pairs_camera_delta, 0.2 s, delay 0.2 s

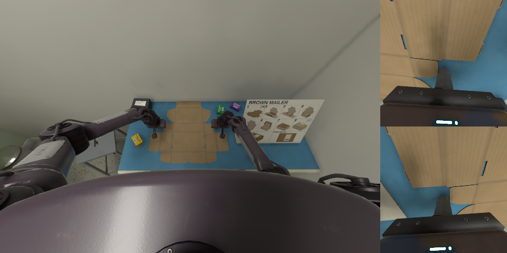R 184 5 884, -5 23 97, -100 -1 -5, 0. L -204 5 883, 5 23 97, -100 1 5, 0. Base. Camera 797, 0 -48 -88

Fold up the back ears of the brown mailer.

R: position x=-10 y=+1 z=+2 rotation rx=+0.1 ry=-0.1 rz=+0.0 grip=+1 | L: position x=+10 y=+1 z=+2 rotation rx=+0.2 ry=-0.1 rz=+0.0 grip=+1 | base forward=+0 left=+0 turn_left=+0.0
